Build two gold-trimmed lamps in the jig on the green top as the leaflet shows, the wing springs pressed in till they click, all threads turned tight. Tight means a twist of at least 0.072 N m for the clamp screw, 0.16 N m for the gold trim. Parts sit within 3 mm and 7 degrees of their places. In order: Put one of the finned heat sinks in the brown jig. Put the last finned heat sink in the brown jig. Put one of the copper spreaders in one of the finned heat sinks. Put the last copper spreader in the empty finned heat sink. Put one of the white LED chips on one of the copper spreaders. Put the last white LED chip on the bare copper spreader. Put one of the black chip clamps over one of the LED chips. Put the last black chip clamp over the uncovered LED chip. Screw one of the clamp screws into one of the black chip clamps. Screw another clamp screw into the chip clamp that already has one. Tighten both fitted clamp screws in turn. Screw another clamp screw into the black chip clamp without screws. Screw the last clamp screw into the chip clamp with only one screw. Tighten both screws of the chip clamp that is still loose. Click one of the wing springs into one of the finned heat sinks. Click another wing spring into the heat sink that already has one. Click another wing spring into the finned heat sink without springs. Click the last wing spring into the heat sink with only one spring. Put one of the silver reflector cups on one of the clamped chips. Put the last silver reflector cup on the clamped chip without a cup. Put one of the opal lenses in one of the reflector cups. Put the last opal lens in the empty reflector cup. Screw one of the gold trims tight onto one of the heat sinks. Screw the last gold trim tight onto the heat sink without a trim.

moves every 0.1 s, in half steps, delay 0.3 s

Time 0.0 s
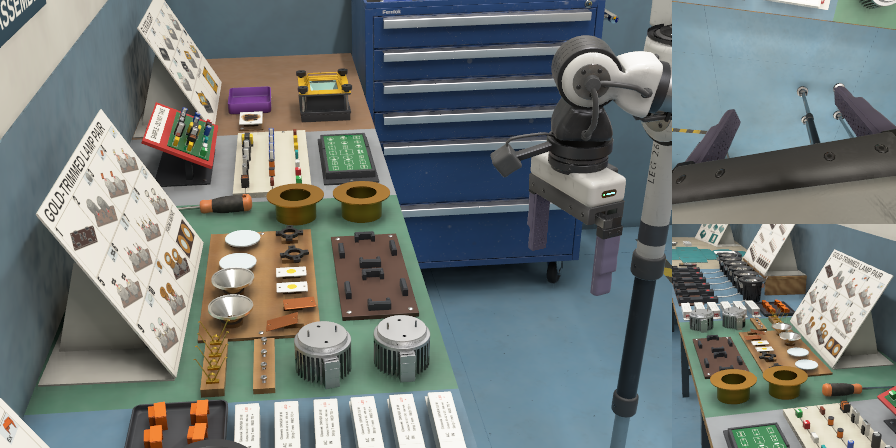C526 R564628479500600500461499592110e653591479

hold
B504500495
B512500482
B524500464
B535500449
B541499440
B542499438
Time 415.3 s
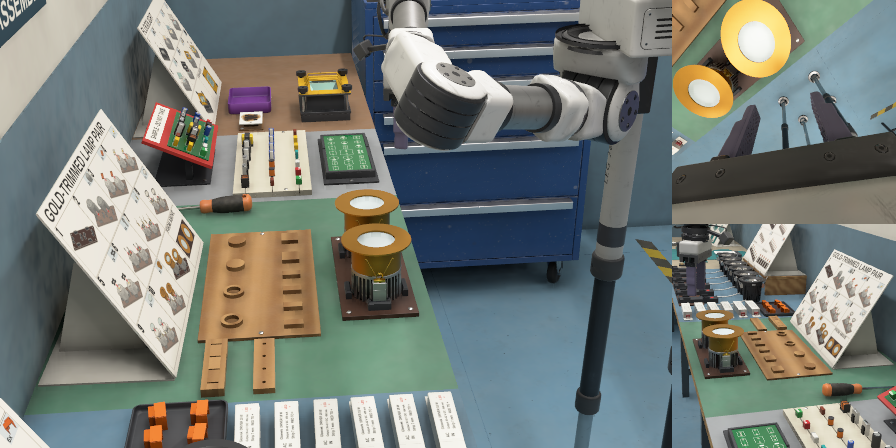C526 R527633603501600501536499593060e530589513

done
